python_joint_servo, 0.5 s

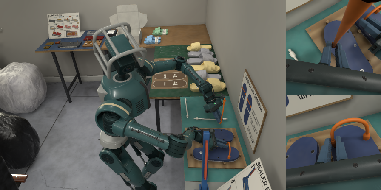R joints 82 12 -122 91 3 -65 -62, 582 1 53, 90 15 -41, 16 -99 -1, 12. L joints 73 49 -84 104 64 -52 25, 544 146 105, 47 -35 -81, -58 -82 1, 11. Torso joints 405. Base. Camera 462 -937 1088, -27 76 -60, 96 27 -9
right.servo_j([1.429, 0.208, -2.134, 1.588, 0.060, -1.129, -1.085])
right.gripper.move(0.012)
left.servo_j([1.272, 0.863, -1.464, 1.822, 1.114, -0.913, 0.435])
left.gripper.move(0.011)
torso.move(0.405)
base.move(0.000, 0.000, 0.000)

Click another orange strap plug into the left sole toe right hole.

right.servo_j([1.396, 0.194, -2.144, 1.546, 0.043, -1.107, -1.076])
right.gripper.move(0.000)
left.servo_j([1.272, 0.858, -1.464, 1.813, 1.119, -0.913, 0.430])
left.gripper.move(0.000)
